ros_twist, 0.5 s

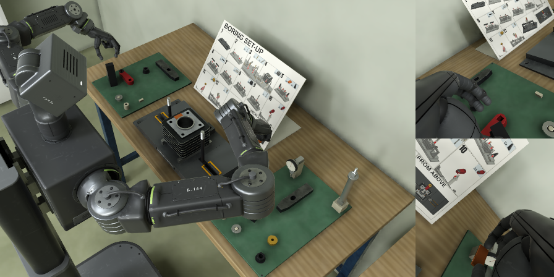R 574 -151 161, 2 -17 -98, 100 -4 2, 14, tips 15 21 91, 14 57 92, 5 37 55, -8 36 49, -18 35 44. L 420 533 143, -12 -36 -93, -95 31 0, 42, tips 12 -12 104, 20 -67 105, 5 -67 105, -8 -34 56, -18 -33 51. Base. Camera -62 -720 1162, 40 52 -76, 79 -61 0

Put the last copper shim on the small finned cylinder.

right_twist: {linear: {x: -0.118, y: 0.198, z: 0.049}, angular: {x: -0.01, y: -0.01, z: 0.08}}
right_gripper: {position: 0.000}
right_thumb: {thumb_x: 0.000, thumb_y: 0.000, thumb_z: 0.000}
right_index: {index_x: 0.000, index_y: 0.000, index_z: 0.000}
right_middle: {middle_x: 0.000, middle_y: 0.000, middle_z: 0.000}
right_ring: {ring_x: 0.000, ring_y: 0.000, ring_z: 0.000}
right_little: {little_x: 0.000, little_y: 0.000, little_z: 0.000}
left_twist: {linear: {x: 0.000, y: 0.000, z: 0.000}, angular: {x: 0.00, y: 0.00, z: 0.00}}
left_gripper: {position: 0.041}
left_thumb: {thumb_x: 0.000, thumb_y: 0.000, thumb_z: 0.000}
left_index: {index_x: 0.000, index_y: 0.000, index_z: 0.000}
left_middle: {middle_x: 0.000, middle_y: 0.000, middle_z: 0.000}
left_ring: {ring_x: 0.000, ring_y: 0.000, ring_z: 0.000}
left_little: {little_x: 0.000, little_y: 0.000, little_z: 0.000}
cmd_vel: {linear: {x: 0.000, y: 0.000}, angular: {z: 0.000}}
